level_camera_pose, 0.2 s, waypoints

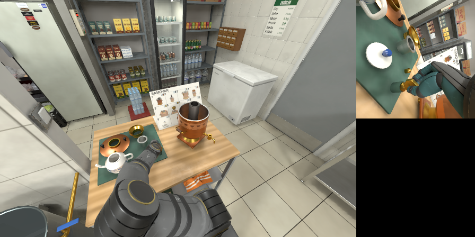R -117 629 441, 29 92 27, -41 -13 90, 6, tips 13 29 105, 18 47 105, 3 48 105. Base. Camera 1559, 0 66 75, 100 0 0
R471657360529592527459487590006t500500500i500500500m500500500 B500500500

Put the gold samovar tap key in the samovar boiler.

R471657360529592527459487590000t501513496i500495497m501495498
